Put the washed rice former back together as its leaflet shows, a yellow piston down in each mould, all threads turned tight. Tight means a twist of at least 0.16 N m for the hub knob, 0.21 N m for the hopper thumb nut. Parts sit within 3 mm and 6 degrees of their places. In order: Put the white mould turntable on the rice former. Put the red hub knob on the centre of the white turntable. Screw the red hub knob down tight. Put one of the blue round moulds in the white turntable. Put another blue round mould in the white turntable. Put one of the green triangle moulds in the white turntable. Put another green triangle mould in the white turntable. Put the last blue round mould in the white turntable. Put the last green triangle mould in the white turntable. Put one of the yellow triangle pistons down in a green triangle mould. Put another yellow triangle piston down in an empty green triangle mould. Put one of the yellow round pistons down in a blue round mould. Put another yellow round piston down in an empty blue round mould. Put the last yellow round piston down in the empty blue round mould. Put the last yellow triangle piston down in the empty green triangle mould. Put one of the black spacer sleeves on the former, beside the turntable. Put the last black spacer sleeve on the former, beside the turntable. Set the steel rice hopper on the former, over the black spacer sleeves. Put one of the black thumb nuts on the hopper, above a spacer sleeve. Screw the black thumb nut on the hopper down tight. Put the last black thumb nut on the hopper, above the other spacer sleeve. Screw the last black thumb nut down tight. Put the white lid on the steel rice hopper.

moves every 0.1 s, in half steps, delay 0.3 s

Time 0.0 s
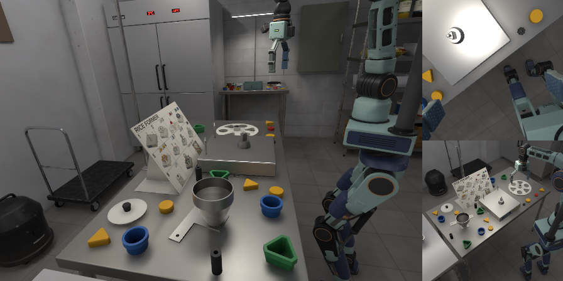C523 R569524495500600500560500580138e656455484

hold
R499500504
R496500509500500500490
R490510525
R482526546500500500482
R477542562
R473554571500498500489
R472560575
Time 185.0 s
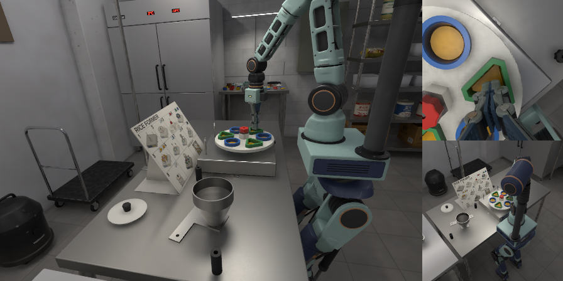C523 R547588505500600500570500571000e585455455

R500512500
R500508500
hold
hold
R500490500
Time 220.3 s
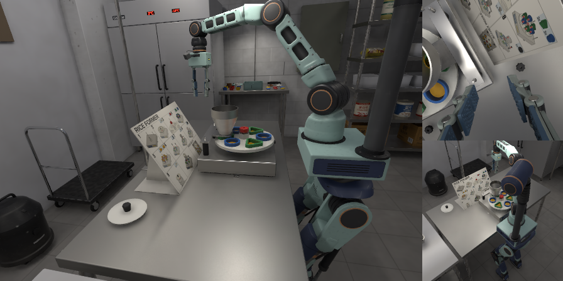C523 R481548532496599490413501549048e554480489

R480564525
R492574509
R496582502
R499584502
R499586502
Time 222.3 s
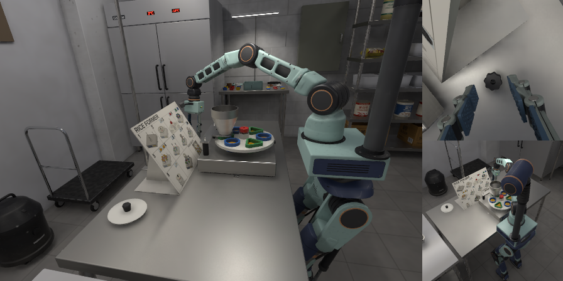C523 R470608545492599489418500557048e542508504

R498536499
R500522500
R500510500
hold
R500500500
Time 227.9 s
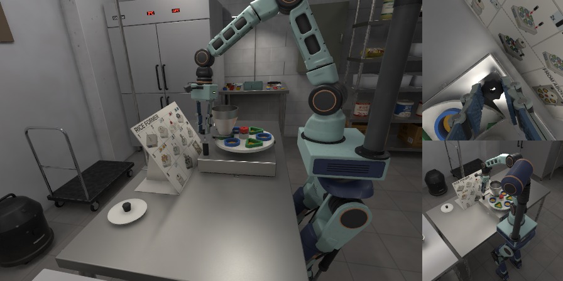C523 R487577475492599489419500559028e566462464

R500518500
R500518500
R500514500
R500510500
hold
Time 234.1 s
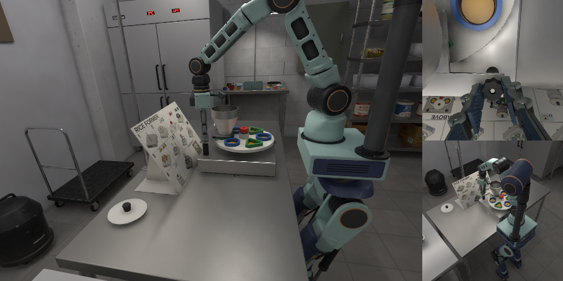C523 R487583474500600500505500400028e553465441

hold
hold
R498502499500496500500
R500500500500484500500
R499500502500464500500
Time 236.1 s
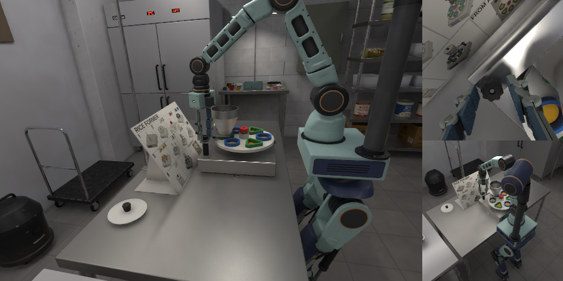C523 R487583474500600500552500585044e558464454

R500500500500392500500
R500500500500392500500
R500500500500392500500
R500500500500392500500e506504526
R500500500500392500500
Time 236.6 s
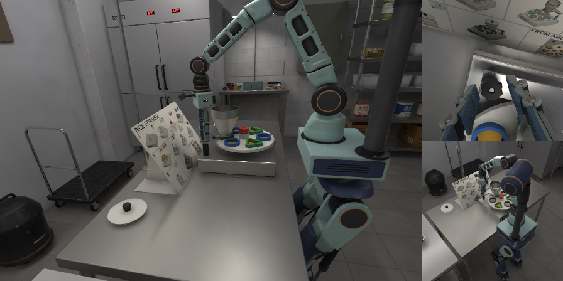C523 R487583474500600500454500589044e559464460

R500500500500390500500
R500500500500392500500
R500500500500392500500
R500500500500390500500
R500500500500392500500
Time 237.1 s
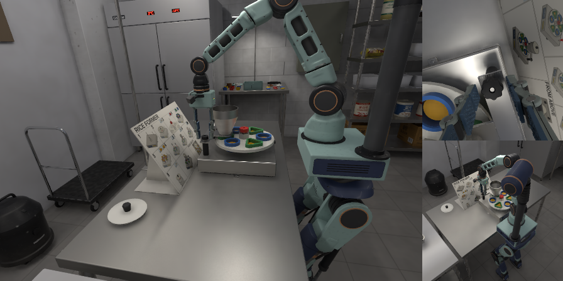C523 R487583474500600500400500508044e560465466

R500500500500400500500
R500500500500436500500
hold
hold
R501500498500500500460
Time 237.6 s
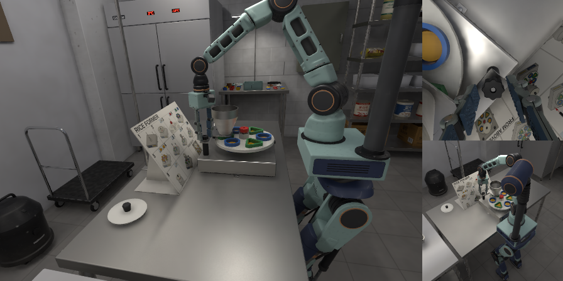C523 R487583475500600500432500427044e562467472

R500500500500500500460
R500500500500500500460
R500500500500502500468
hold
R502500501500500500500
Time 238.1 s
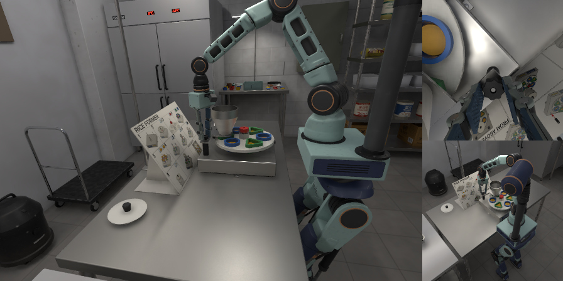C523 R487583474500600500433500426029e562467472

hold
hold
R502500501500544500500
R502500501500588500500
R502500501500604500500
R502500501500604500500
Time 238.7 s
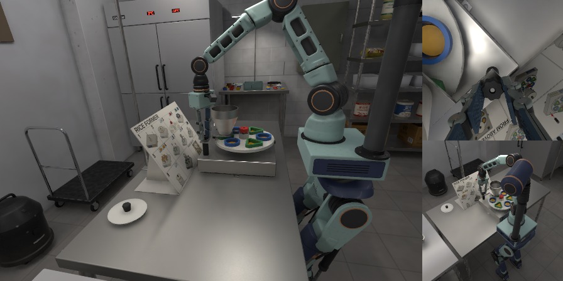C523 R487583474500600500424500435028e561466471

R502500501500606500500
R502500501500606500500
R500500500500604500500
R500500500500602500500
R500500500500606500500
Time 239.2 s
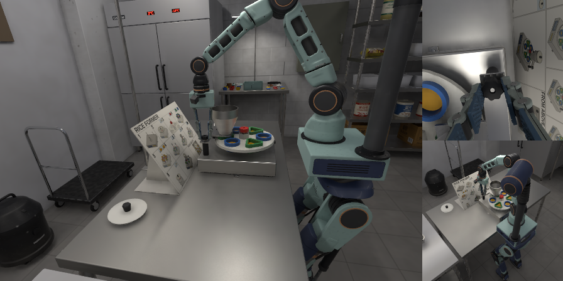C523 R487583474500600500404500528028e560465464

R499500502500604500500
R499500502500604500500
R499500502500602500500
R499500502500604500500
R499500502500604500500
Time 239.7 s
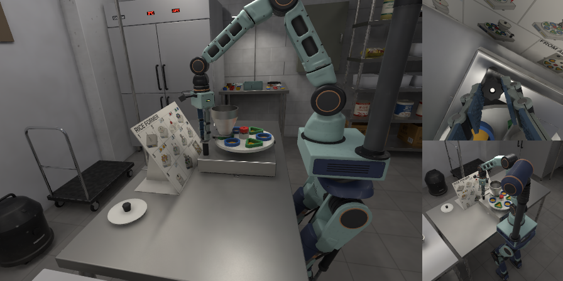C523 R487583474500600500469500595028e559464459

R499500502500604500500
R501500503500604500500
R501500503500604500500
R501500503500606500500
R501500503500604500500
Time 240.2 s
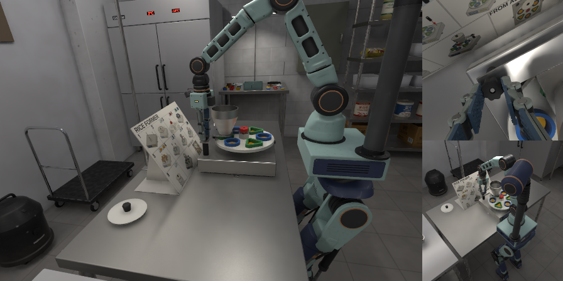C523 R487583474500600500561500579028e557464454

R501500503500604500500
R501500503500604500500
R501500503500604500500
R501500503500606500500
R501500503500604500500
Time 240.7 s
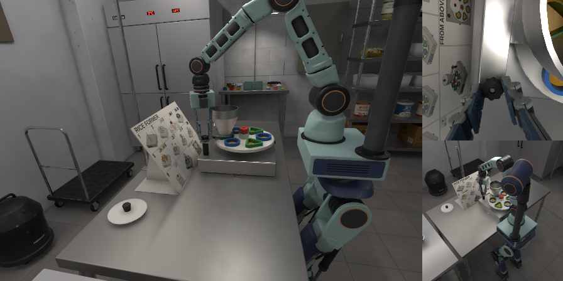C523 R487583474500600500599500483028e556464449

R501500503500604500500e495502489
R501500503500602500500
R501500503500604500500
R501500503500598500500
R501500503500562500500
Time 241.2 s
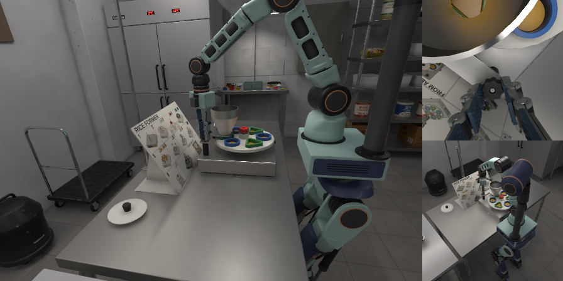C523 R486583474500600500550500413028e554465444

R501500503500522500500
hold
hold
R501500503500500500515
hold
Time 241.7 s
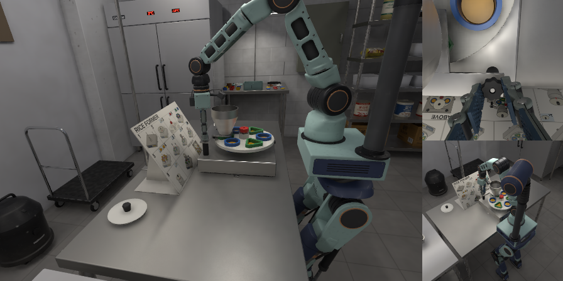C523 R486583474500600500505500400028e553465442

R502500501
R501500498
R501500498500490500500
R500502500500474500500
R500502500500448500500
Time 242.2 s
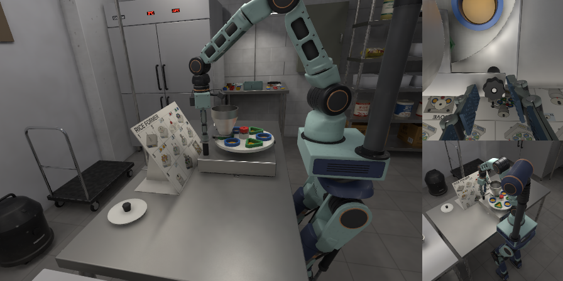C523 R487583474500600500504500400044e553465442

R498500499500418500500
R500500500500400500500
R500500500500392500500
R500500500500390500500
R500500500500390500500
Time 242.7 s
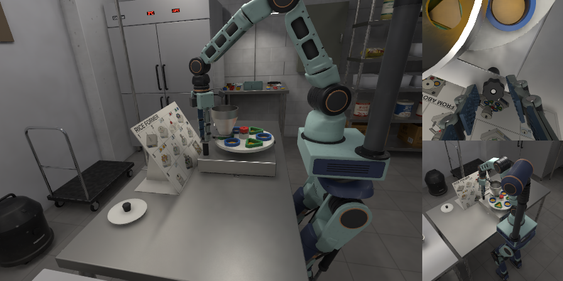C523 R487583474500600500559500419044e554465445

R499500502500392500500
R500500500500390500500
R500500500500392500500
R500500500500392500500
R500500500500392500500
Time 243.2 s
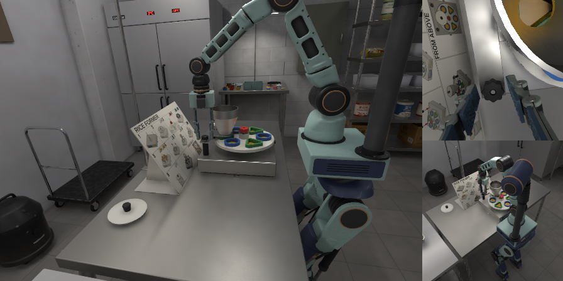C523 R487583474500600500600500509044e556464450

R500500500500392500500
R500500500500390500500
R500500500500390500500
R500500500500392500500
R500500500500390500500
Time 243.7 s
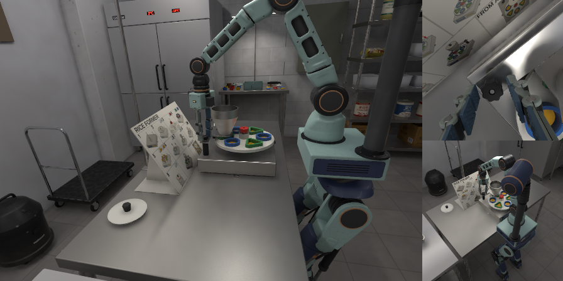C523 R487583474500600500544500590044e558464455

R500500500500392500500
R500500500500392500500
R500500500500392500500
R500500500500392500500
R500500500500392500500
